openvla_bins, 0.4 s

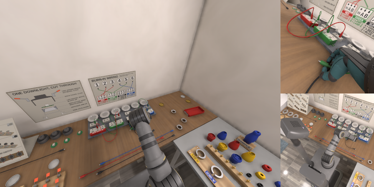R -77 322 857, -23 92 32, -75 -38 54, 11, tips 14 23 91, 14 56 92, 6 37 62. Base. Camera 756, 0 -82 -57

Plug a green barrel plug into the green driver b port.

128 128 128 128 128 128 35 128 128 128 128 128 128 128 128 128 128 128 128
